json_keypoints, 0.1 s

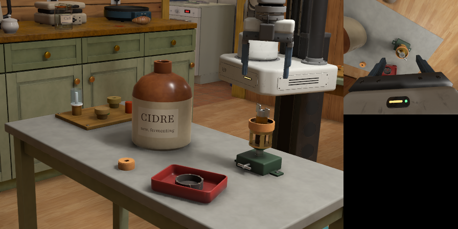R 431 570 234, 0 0 -100, -74 67 -1, 84. Camera 1135 1544 455, -41 -87 -27, -91 42 3
{"arm": {"points": [430.6, 570.4, 353.7, 470.0, 535.2, 234.0, 392.4, 604.9, 233.4]}}

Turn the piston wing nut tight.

{"arm": {"points": [409.2, 537.4, 376.5, 450.7, 499.9, 256.8, 368.6, 573.7, 256.2]}}
